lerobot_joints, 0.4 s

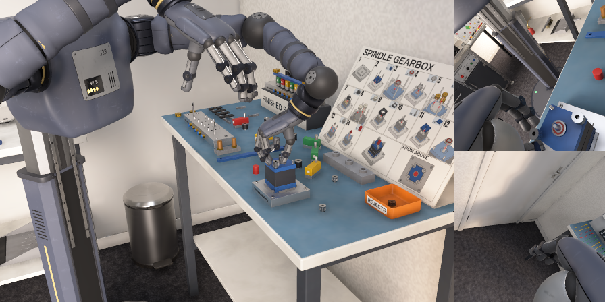R joints 99 43 -67 103 -109 97 -126, 560 -183 383, 0 0 -100, 100 0 0, 96, tips 15 -12 123, 21 106 124, 4 106 125, -13 107 122, -28 104 102. L joints 91 28 -107 70 127 -96 -125, 504 161 112, -1 0 -100, 96 28 0, 18, tips 15 -30 125, 24 -63 126, 7 -63 126, -10 -42 59, -22 -41 53. Torso joints 745. Base. Camera 939 -806 575, -47 80 -38, 87 49 -5
{"right_j1.pos": 99.2, "right_j2.pos": 43.1, "right_j3.pos": -66.7, "right_j4.pos": 102.7, "right_j5.pos": -108.8, "right_j6.pos": 97.4, "right_j7.pos": -125.8, "right_grip.pos": 100, "right_thumb_x.pos": 14.9, "right_thumb_y.pos": -12.0, "right_thumb_z.pos": 123.1, "right_index_x.pos": 21.1, "right_index_y.pos": 105.6, "right_index_z.pos": 124.2, "right_middle_x.pos": 3.9, "right_middle_y.pos": 106.3, "right_middle_z.pos": 125.3, "right_ring_x.pos": -12.5, "right_ring_y.pos": 106.7, "right_ring_z.pos": 121.6, "right_little_x.pos": -28.1, "right_little_y.pos": 104.4, "right_little_z.pos": 102.2, "left_j1.pos": 91.0, "left_j2.pos": 27.6, "left_j3.pos": -106.8, "left_j4.pos": 70.4, "left_j5.pos": 127.4, "left_j6.pos": -96.1, "left_j7.pos": -124.6, "left_grip.pos": 19, "left_thumb_x.pos": 15.3, "left_thumb_y.pos": -29.8, "left_thumb_z.pos": 124.7, "left_index_x.pos": 23.9, "left_index_y.pos": -63.3, "left_index_z.pos": 125.6, "left_middle_x.pos": 6.9, "left_middle_y.pos": -62.6, "left_middle_z.pos": 125.6, "left_ring_x.pos": -9.8, "left_ring_y.pos": -41.9, "left_ring_z.pos": 58.6, "left_little_x.pos": -22.0, "left_little_y.pos": -40.9, "left_little_z.pos": 52.9, "t1.pos": 745.3, "forward.pos": 0.0, "left.pos": 0.0, "turn_left.pos": 0.0}

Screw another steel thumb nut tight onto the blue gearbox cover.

{"right_j1.pos": 99.3, "right_j2.pos": 43.0, "right_j3.pos": -66.8, "right_j4.pos": 102.6, "right_j5.pos": -108.7, "right_j6.pos": 97.5, "right_j7.pos": -125.8, "right_grip.pos": 100, "right_thumb_x.pos": 14.9, "right_thumb_y.pos": -12.0, "right_thumb_z.pos": 123.1, "right_index_x.pos": 21.1, "right_index_y.pos": 105.6, "right_index_z.pos": 124.3, "right_middle_x.pos": 3.9, "right_middle_y.pos": 106.3, "right_middle_z.pos": 125.3, "right_ring_x.pos": -12.6, "right_ring_y.pos": 106.7, "right_ring_z.pos": 121.6, "right_little_x.pos": -28.2, "right_little_y.pos": 104.3, "right_little_z.pos": 102.2, "left_j1.pos": 93.1, "left_j2.pos": 43.0, "left_j3.pos": -108.2, "left_j4.pos": 85.9, "left_j5.pos": 131.9, "left_j6.pos": -66.7, "left_j7.pos": -85.2, "left_grip.pos": 18, "left_thumb_x.pos": 15.3, "left_thumb_y.pos": -31.0, "left_thumb_z.pos": 124.8, "left_index_x.pos": 23.6, "left_index_y.pos": -63.0, "left_index_z.pos": 125.5, "left_middle_x.pos": 6.9, "left_middle_y.pos": -62.5, "left_middle_z.pos": 125.6, "left_ring_x.pos": -9.7, "left_ring_y.pos": -41.2, "left_ring_z.pos": 64.0, "left_little_x.pos": -20.7, "left_little_y.pos": -38.7, "left_little_z.pos": 57.8, "t1.pos": 744.6, "forward.pos": 0.0, "left.pos": -0.2, "turn_left.pos": 0.0}
